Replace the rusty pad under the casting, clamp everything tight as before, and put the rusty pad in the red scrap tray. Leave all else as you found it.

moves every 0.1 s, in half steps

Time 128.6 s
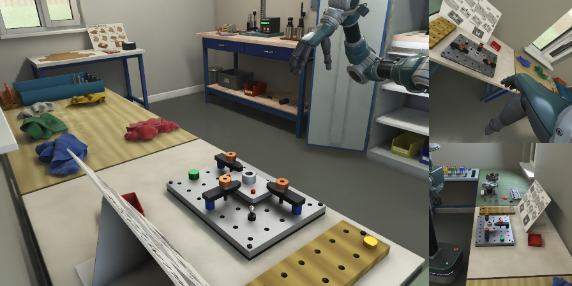C525 R575559508501600500407501462096t515488623i521606624m504606625r487607622l472604602e638569557

R502500499
B501498501
B502494502
B504488505
B506482508
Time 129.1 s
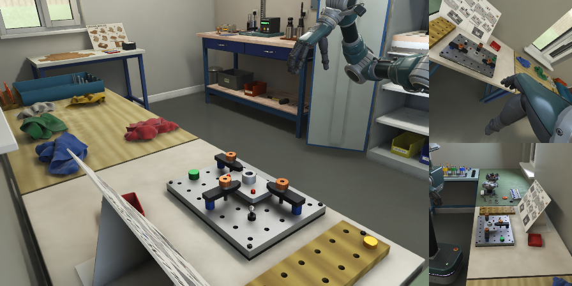C525 R573559510501600500408501461096t515488623i521606624m504606625r487607622l472604602e635570559

B508477510
B510472512
B512467514
B514462517
R500498497 B516458518
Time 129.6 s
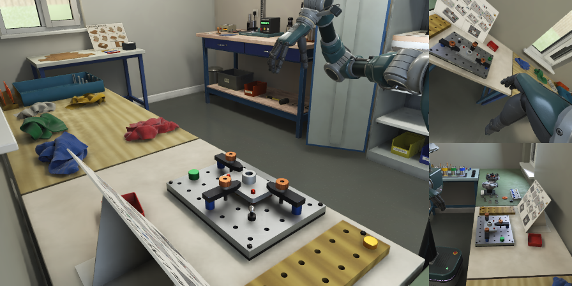C525 R557559518501600500410501456096t515488623i521606624m504606625r487607622l472604602e619570569

B517456519
B517454520
B517452521
B518450521
B518450521
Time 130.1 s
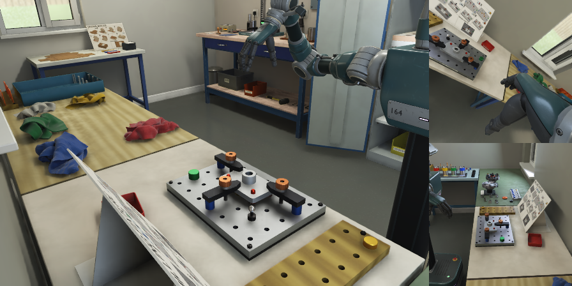C525 R533559528501600500414501450096t515488623i521606624m504606625r487607622l472604602e591569583

B518451522
B518452521
B518453520
B516455519
B515459518
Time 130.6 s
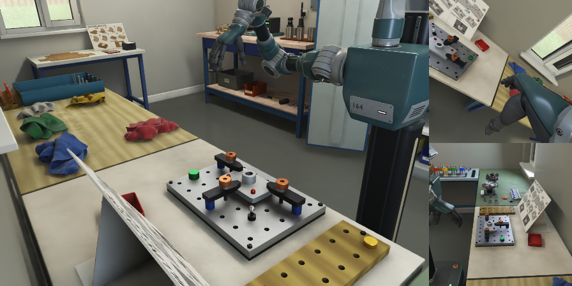C525 R508559536501600500418501443096t515488623i521606624m504606625r487607622l472604602e562569596

B513463517
B512467515
B510471513
B509476510
B507482507
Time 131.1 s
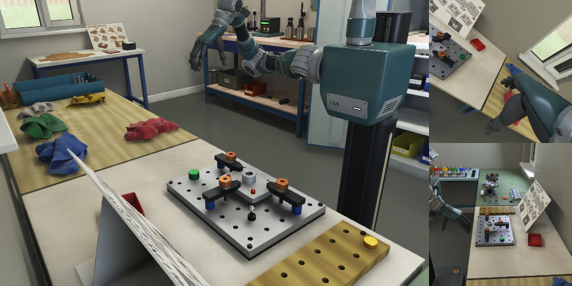C525 R494559539501600500420501440096t515488623i521606624m504606625r487607622l472604602e542569602

B505487505
B502493503
hold
hold
hold
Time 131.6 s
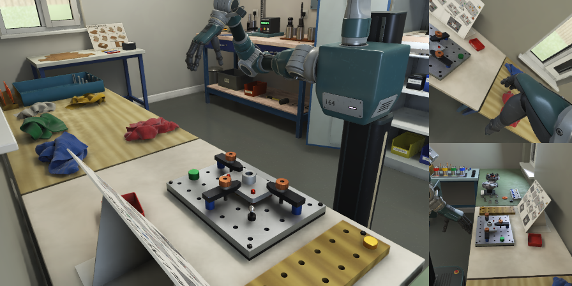C525 R491559540501600501421501439096t515488623i521606624m504606625r487607622l472604602e537569604

hold
hold
hold
Ri501500500r500492501l500499501
Ri502500500m501500500r500462496l502480507
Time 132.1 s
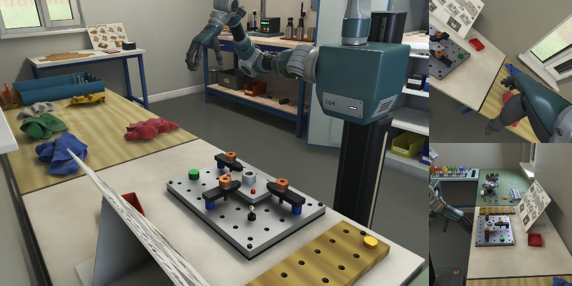C525 R491559540501600500421501439096t515488623i521606624m504606625r487605622l472604602e538569604

Rm502500500r502437471l505448498
Rm502500500r502447450l507438471
Ri501500500r502474452l505459452
Rr501496473l502487464
Rl500500483
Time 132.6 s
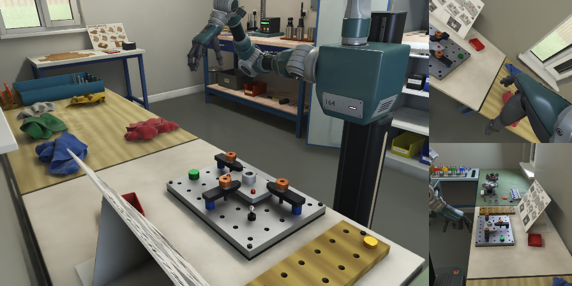C525 R491559540501600500421501439096t515488623i524605624m506606625r490540568l478538564e538569604

Rr500500497
Rl500501497
R503500497r500500499l501500498
R502502496l501501499
R500506494499502498500
R499508493497502497500e497512497
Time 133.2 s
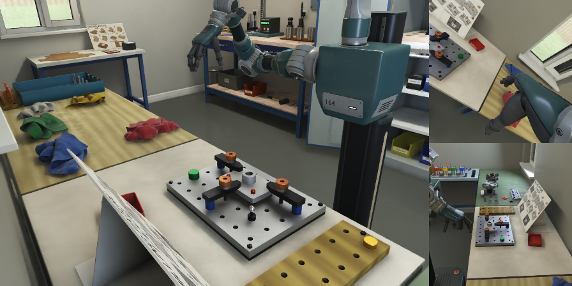C525 R490559540501600500421501439096t515488623i524605624m506606625r490540566l479539560e538569604

R498510491496504495500e492516494
R497512490496504495500e496514495
R497514487496504495500e496518495
R497516484495504497500e494522492
R497518481493504495500e492524491
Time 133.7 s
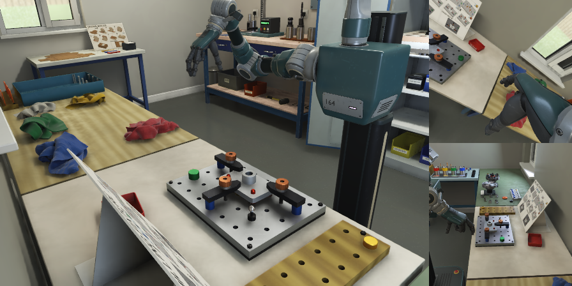C525 R489563537505600496419502442096t515488623i524605624m506606625r490540566l479539560e535573602

R498520479495504494500e492520491
R497520474494504492500e487520488
R497522471494504492500e487524488
R497522469494506492500e484524484
R497520466495504494500e483524483
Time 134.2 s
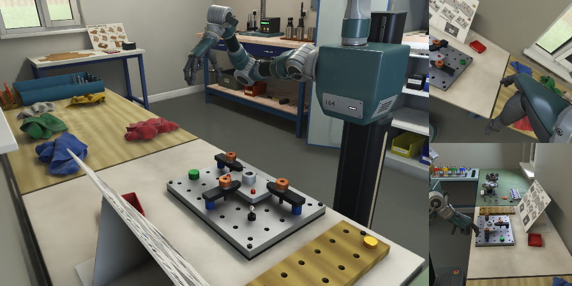C525 R488569530512599490416504445096t515488623i524605624m506606625r490540566l479539560e532578599

R498520460492504494500e480524480
R500520456492504494500e478524477
R500520453495502494500e474522475
R502518449495502494500e474520475
R503516448495502494500e473518471
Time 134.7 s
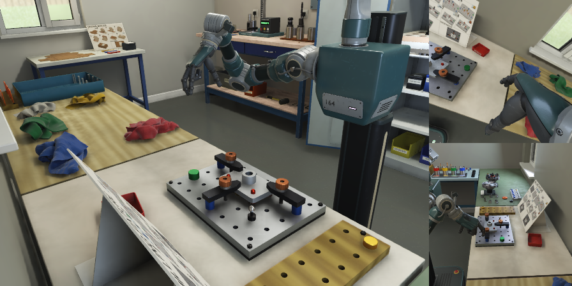C525 R488574518517597485415507447096t515488623i524605624m506606625r490540566l479539560e525583593

R505512444496500495500e470518470
R506510442496500495500e467514467
R508510441e466512466
R511508441499500498500e468508465
R514506442e468504465
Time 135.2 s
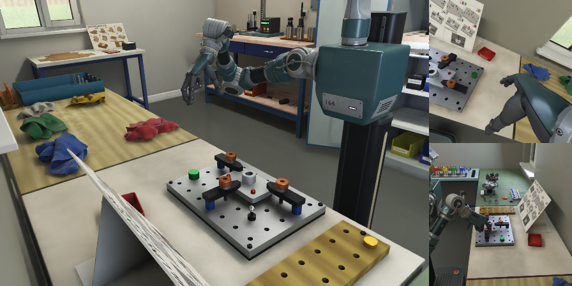C525 R489578504521596482415509448096t515488623i524605624m506606625r490540566l479539560e516584584

R514504442e468502465
R515502443500498500500e466498463
R516500445501498502500e468492465
R519500448503500503500e470486468
R518498450501500504500e473480471
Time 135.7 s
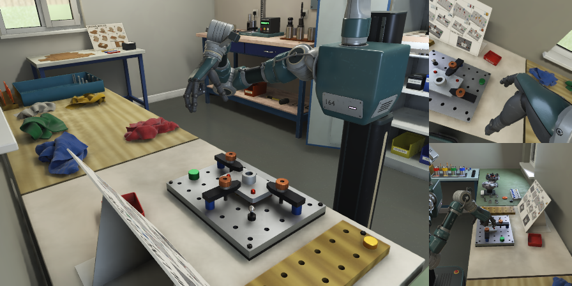C525 R493579489520597484415509447096t515488623i524605624m506606625r490540566l479539560e507582575

R517498455502500506500e475476477
R515498459504502505500e476472478
R516498463504502505500e479472478
R516498466504502507500e482470481
R515498472504502507500e485466489
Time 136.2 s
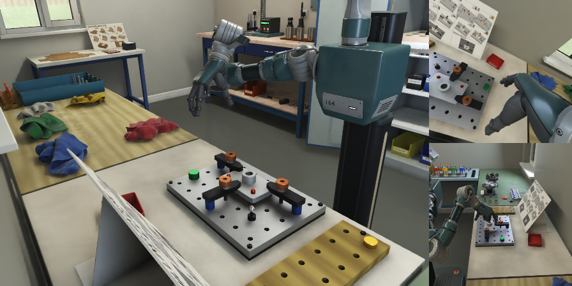C525 R496579479515598487415506448096t515488623i524605624m506606625r490540566l479539560e500575567

R513498476504502507500e488466492
R510498478505504509500e487468490
R509500482505504509500e489470491
R507500484504504507500e493468495
R507498486504504507500e493472495
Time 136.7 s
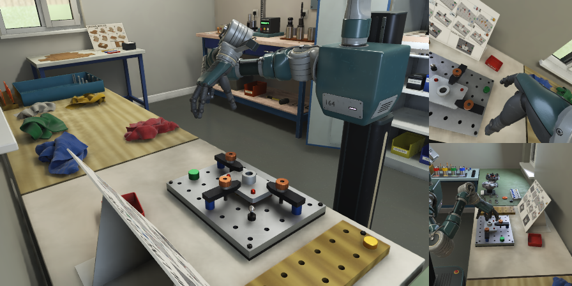C525 R498579474508599490413502451096t515488623i524605624m506606625r490540566l479539560e496566563

R505498491504504507500e496472498
R505500493502502506500e499480498
R503498495502502506500e498482501
R503498495502502506500e498482501
R503498495501504504500e500480500
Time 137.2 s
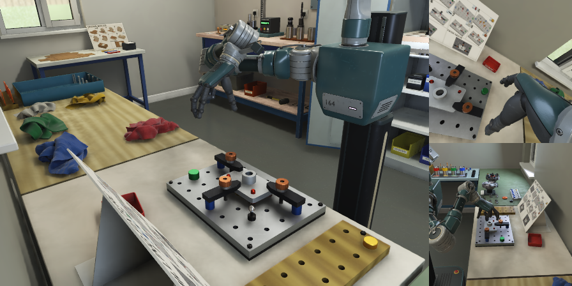C525 R498579472502600493411498454096t515488623i524605624m506606625r490540566l479539560e495560561

R503500497501502504500e501490504
Re501492504
R504498499
R504498499500502500500
hold
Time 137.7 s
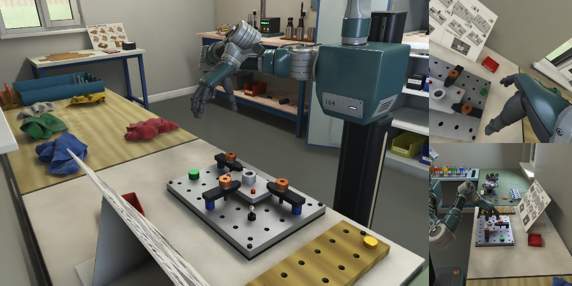C525 R498579472500600493411497455096t515488623i524605624m506606625r490540566l479539560e495558561

hold
hold
hold
R504498499
R506498498
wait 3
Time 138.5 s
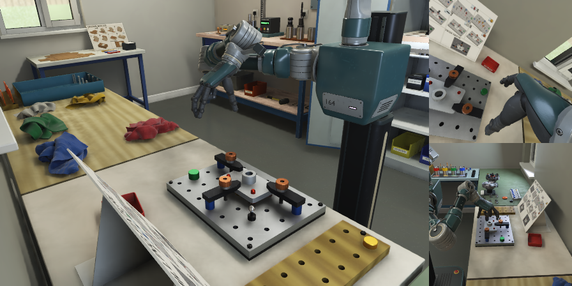C525 R498579472500600493411497455096t515488623i524605624m506606625r490540566l479539560e495558560

R507506496500514500500t500503501i500494501m500497500
R512514493502532499500t500509501i500488501m500491500e484492459
R517528483503560497500t500512501i500486501m500488500
R522536476503580495500t500511500i500488500m500488500
R525540474503586495500t500511500i500489500m500488500
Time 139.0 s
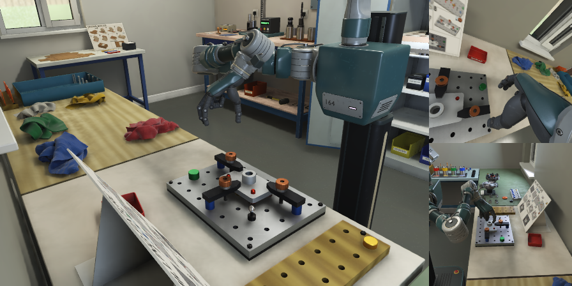C525 R502585468500600495400500500074t515501624i524588626m506593625r490540566l479539560e490555544

R523534481506584498500t500513500i500490500m500488500e502374415
R523538484504586499500t500507500i500496500m500490500e511400407
R524548479503590497500t500505500i500497500m500495500e517426399
R522560479503584497500t500501500i500499500m500499500e521444407
R516566484503566500500t500510499i500494499m500496499r500500499l500500499e518466428
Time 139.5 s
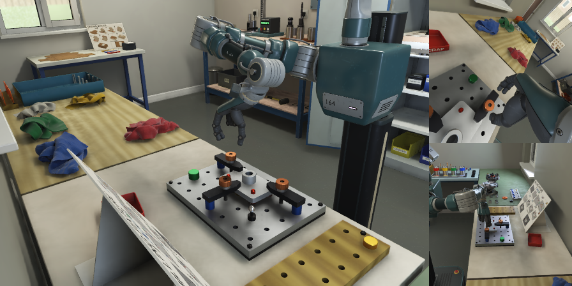C525 R507599463500600500428500570055t515511624i524581626m506582625r490540566l479539560e493530519

R511560491503540500500t500501500i500499500m500499500r500501500e514482449
R507546496500516500500t500507500i500497500m500496500r500500499e511484470
R504532499t500498500i500502500m500501500r500500501e509486482
R503522500e507490489
R502514499t500497500l500500501e503496495
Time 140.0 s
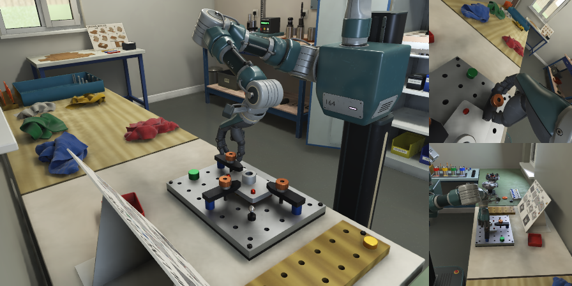C525 R507609463499600500437499578050t515514624i524579625m506580625r490540566l479539559e496526510

R503506500i500501500e500500497
hold
hold
hold
R501500502t500505500i500495500m500496500
R500500503
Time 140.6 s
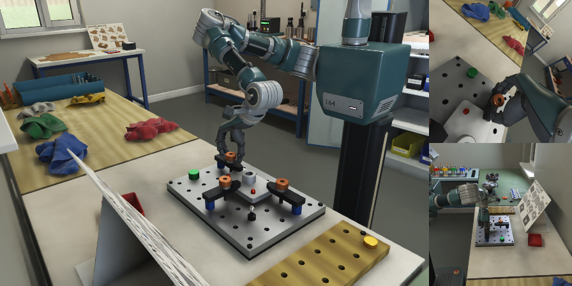C525 R507609463499600500437500578050t515514624i524579625m506580625r490540566l479539560e496526510

Rt500505500i500495500m500496500
Rt500504500i500495500m500496500
Rt500504500i500495500m500496500
Ri500495500m500496500
Rt500504500i500495500m500496500
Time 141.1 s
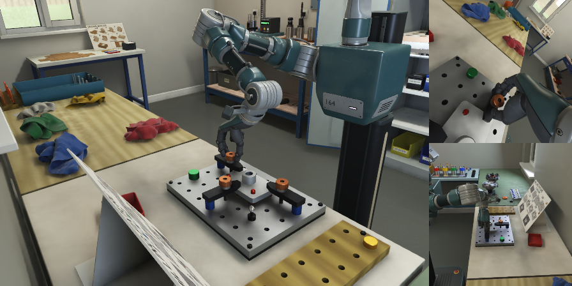C525 R507609463499600500437500578035t515522624i524570625m506572625r490540566l479539560e496526510

Rt500504500i500496500m500496500
Rt500504500i500495500m500496500
Rt500504500i500501500m500496500
Rt500499500i500501500m500496500
R503498500500498500500m500496501
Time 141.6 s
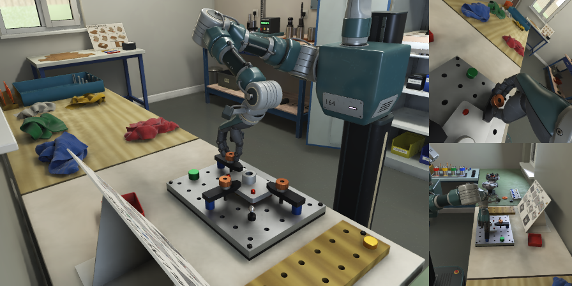C525 R507609463499600500437500578029t515524625i524569626m506567625r490540566l479539560e496526510

R503498500500480500500t500506498i500496499m500498499r500500499l500500499
R502500499500458500500t501516496i499491498m500495497r500500497l500500497
R502500499501430502500t501514497i499492498l501500497
R502498499501408502500t500515497i499492498m500494498r500500497e498486551
R500498500501396502500t501517496i499491498m500493498r500500497l501501498
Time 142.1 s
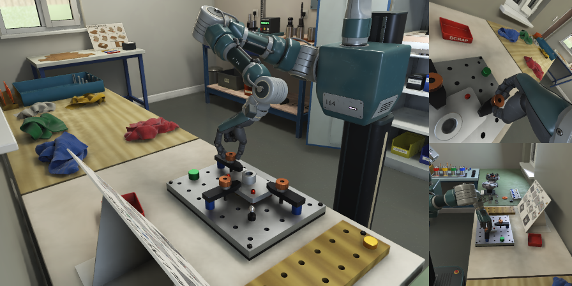C525 R507609463500600500408500540025t515526624i524567625m506566624r490540563l479539557e496524517

R500498500501394502500t501519495i499490498m500492498l501500498e496492592
R500498500501396502500t502522493i498489497m500491496r500500497l500500498
R500498500501396502500t502525492i498488496m500490496r500500497l500500498e493542631
R500498500501396502500t503527490i498487495m500489495l500500498e496574647
R498498501501400502500i498487496r500501497l500501498
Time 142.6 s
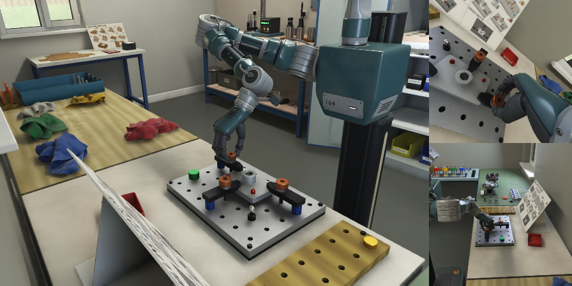C525 R507609464500600501420501440024t516527624i524566625m506565625r490540559l479540553e494531546

R500498500500406503500t502527491l500501498
R500498500500412500500t500526491l500501498
R500498500502418499500
R500498500500426500500i498485496r500501499l500501499e518498537
R500500500500432500500e510502521
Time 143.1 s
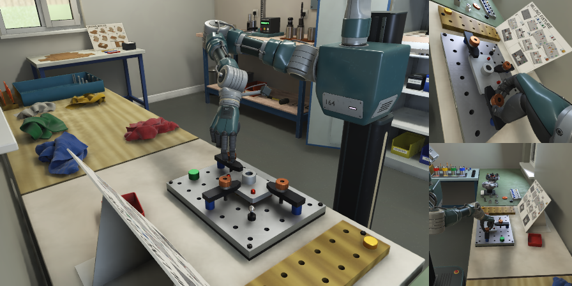C525 R507609463499600501483500401024t517528624i525567625m506566625r490541557l478542551e499537565

R500498500500436500500e502522514
R500498500502434499500i497485495r499501499e492548506
R500498500502432499500e487554497
R500498500502426499500e483554486
R501500502502412499500
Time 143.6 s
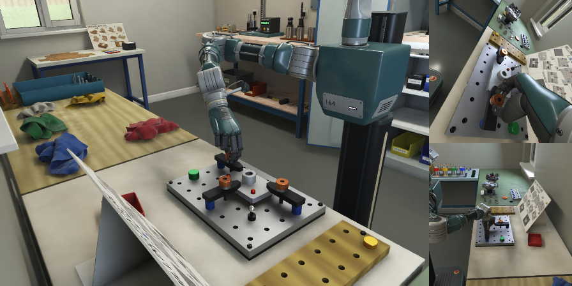C525 R507609463498600500545501411024t517528624i524568625m506567625r490542556l478542551e497546564

R503500500503400497500
R504498499503394497500
R504498499503400497500
R504498499503420497500
R504498502502446499500t500523492m500488496r500501500
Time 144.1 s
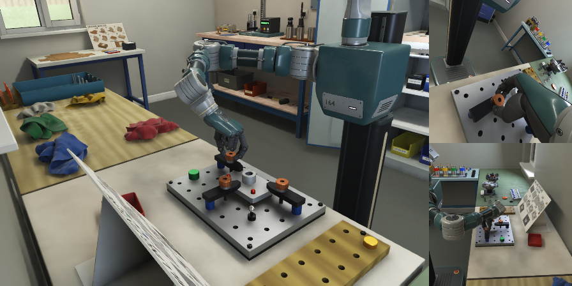C525 R507609463500600500596500473024t516528624i524567625m506567625r490542556l478542551e490551547

R504498502500472500500t499516495i498488497m500492497
Rt500517495m500491497
Rt502520493i498487496m500490496
Rt503524492i498486496m500488496
Rt502516495i499491497m500492497
Rt500504499i500498499m500498499
R503496500t500499500i500501500m500501500
Rt500498500i500502500m500502500
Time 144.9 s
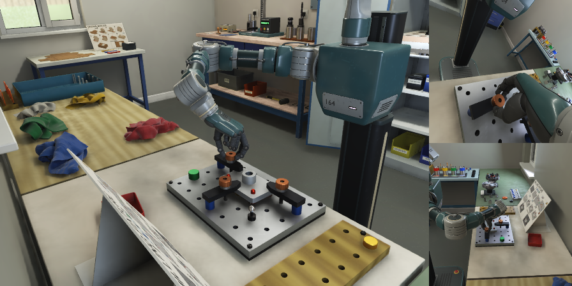C525 R507609463500600500598500481027t513527624i525568625m505568625r490543556l478542551e490551544

Rt500498500i499502500m500502500
Rt500498500i499502500m500502500
Rt501494500i500506500m500506500r500499502l500499501
Ri500505500r500500504l501498505
R504500499500506500500i500503500m501503500r500499504l500499503
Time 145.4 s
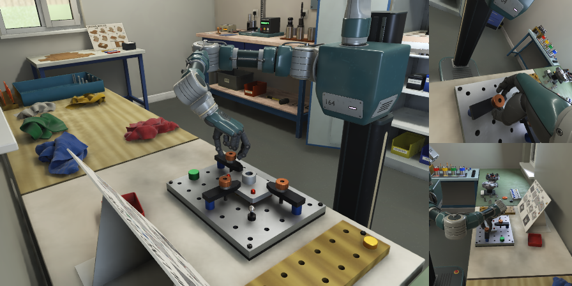C525 R507609463500600500598500480039t514520624i524574625m506575625r490542559l478540554e490551544

R504500499500522500500r500498506l501499505
R503500500500544500500t501499500r500498505l501499504e509498539
R501500502500570500500r500499504
R501500502500590500500r500500502l500499502
R503500500498598501500r500500502l500500502e529490575
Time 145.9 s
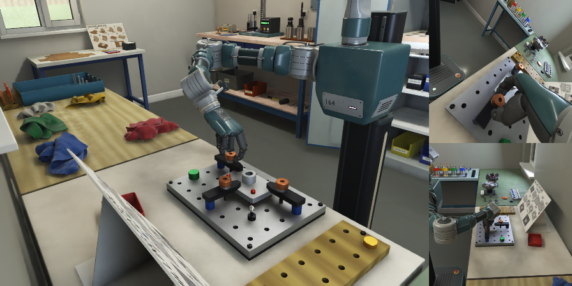C525 R507609464500600501572501430040t515519624i524574625m506575625r490540565l479539559e493551556

R502498499498598501500l500500501
R503496497497590500500
R504498499497582500500
R503498500499578498500
R503498500500576500500
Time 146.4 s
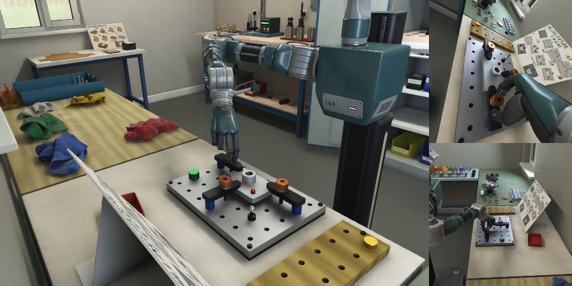C525 R507609464500600500502500400040t515519624i524574625m506575625r490540566l478539559e499548568

R502498499500578500500e498516504
R503498497500584500500e487536485
R502500499497590500500
R498498504497580500500
R492498512498566501500
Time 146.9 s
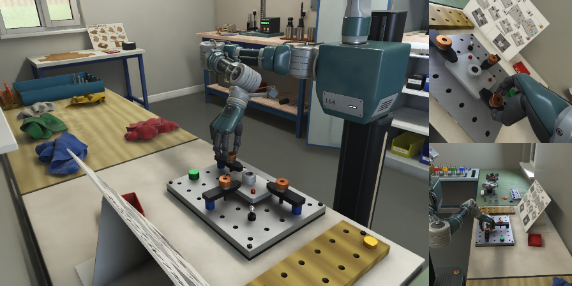C525 R507609464500600500440500420040t515519624i524574625m506575625r490540566l478539559e496553562

R485502523501548502500
R480504530501530502500
R482512525500518500500
R489524517500510500500
R496528508
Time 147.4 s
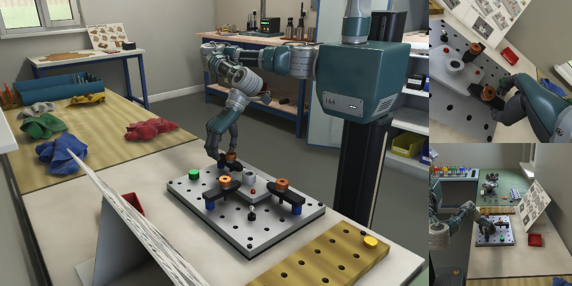C525 R502612470500600500420500440040t515519624i524574625m506575625r490540566l478539559e496555564

R501522502
R503514500
hold
R503500500500502500500
hold
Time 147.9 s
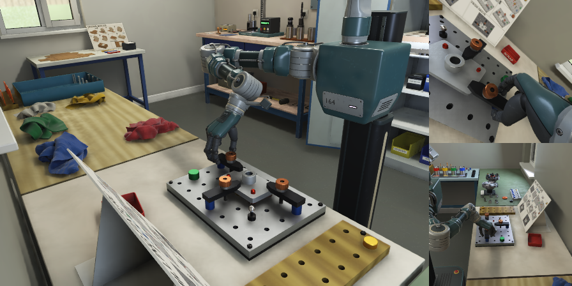C525 R502615470500600500420500440040t515519624i524574625m506575625r490540566l478539559e496557564

hold
Rt500501500i500499500m500498500
Rt500504500i500495500m500495500
hold
Rt500504500i500495500m500495500
Rt500503500i500495500m500495500
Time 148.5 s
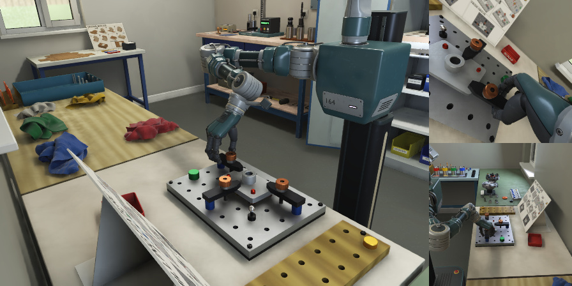C525 R502615470500600500420500440032t515523624i524569625m506570625r490540566l478539559e496557564

Rt500503500m500495500
Rt500503500i499500500m500499500
Ri499498499m500498499
Rt501516496i499491498m499492497r500500498l500500498
Rt503529490i498484495m499485494r500500497l501500497
Rt504534486i498482494m499483492
R500498497499490498500r500500497l501501497
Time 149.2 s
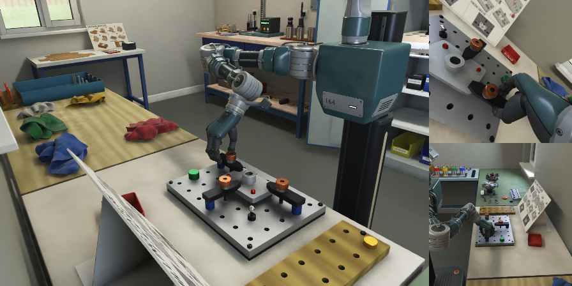C525 R502615470500600500420500440024t515527624i523566625m506566625r490540563l479539557e496557564

R497496497495480497500t503534487i498482494m499483493r500500497
R493496495493470495500l500500498
R492498494494462492500t503534486m500483493r500500497l500500498
R492496491492458491500
R494496490494456492500r500501497l500501498
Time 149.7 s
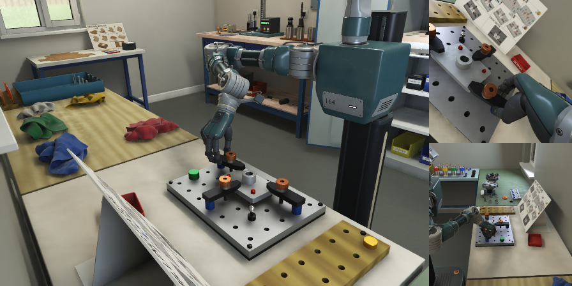C525 R501615469505600496437501423024t516526624i523566625m506565625r490540560l479540554e501557572

R495498488494456492500
R495498488495456491500
R497496487496456493500r500501498l500501499
R498496486498456494500
R501496486499456496500
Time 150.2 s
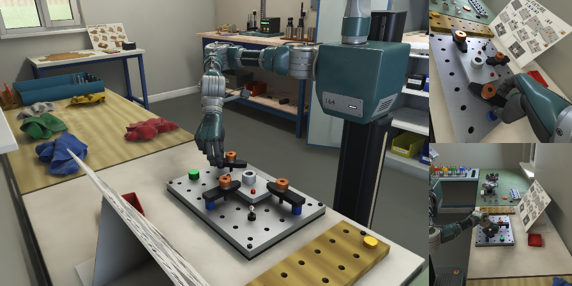C525 R499615466515599496472500404024t516527624i523566625m507565625r490542557l478541552e501556572

R501498486499456498500t502534486r499501499l500501499
R504498486499456498500
R507498486502456499500
R507502486502458499500
R508506488500460500500e480498464
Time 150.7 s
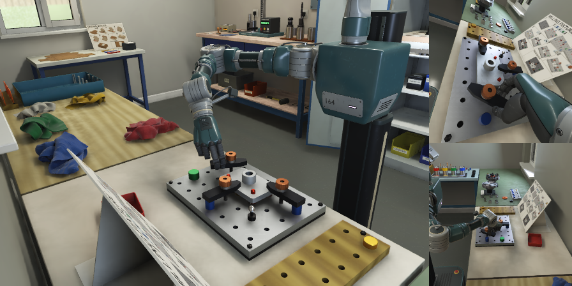C525 R499615462517599503514500401024t515527624i523566625m507565625r489543556l478542551e496558564

R506512492500472500500e488498473
R506516498501486502500e494502487
R504520502500496503500
R504522502
R505518503498500510500
